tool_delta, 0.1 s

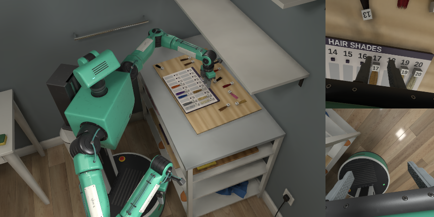R -81 1285 670, 1 100 -1, -29 -1 -96, 110. L 190 1324 1420, -2 100 0, 38 0 -92, 32. Base. Camera 1389, -5 73 68, 100 7 0

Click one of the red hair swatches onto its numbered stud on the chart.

R501500500 L557508500499501499500 B500500500
